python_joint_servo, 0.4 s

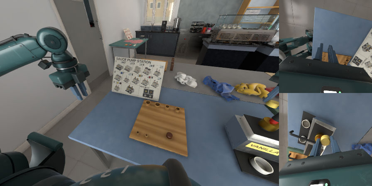R joints 121 54 -117 77 -73 93 -105, 511 -390 265, 1 0 -100, 83 56 0, 30. L joints 119 83 -98 123 106 -106 -49, 327 352 260, 0 0 -100, 100 -4 0, 17. Torso joints 359. Base. Camera 111 26 518, 74 24 -63, 30 -95 0
right.servo_j([2.121, 0.948, -2.036, 1.351, -1.275, 1.629, -1.827])
right.gripper.move(0.030)
left.servo_j([2.085, 1.441, -1.702, 2.155, 1.844, -1.846, -0.861])
left.gripper.move(0.017)
torso.move(0.359)
base.move(0.000, 0.000, 0.000)

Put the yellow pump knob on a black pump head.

right.servo_j([2.164, 0.990, -2.029, 1.233, -1.304, 1.722, -1.861])
right.gripper.move(0.000)
